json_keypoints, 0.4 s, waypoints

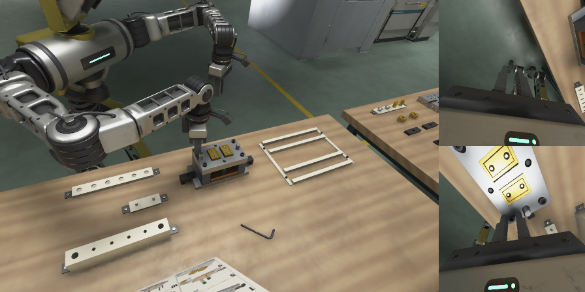R 441 6 108, 0 0 -100, 51 -86 0, 19. L 380 270 157, 0 0 -100, 6 -100 0, 19. Base. Camera 696 -438 627, -27 66 -70, 89 45 8
{"right": {"points": [440.6, 5.8, 228.3, 431.2, 22.5, 108.3, 451.0, -10.6, 108.3]}, "left": {"points": [379.7, 269.2, 276.8, 381.1, 250.2, 156.7, 378.8, 288.9, 156.9]}, "base": [0.0, 0.0, 0.000]}

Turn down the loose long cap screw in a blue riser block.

{"right": {"points": [440.7, 6.0, 228.6, 433.4, 12.4, 108.6, 448.6, -0.6, 108.6]}, "left": {"points": [380.3, 269.9, 276.3, 380.7, 250.5, 156.3, 378.9, 289.2, 156.3]}}
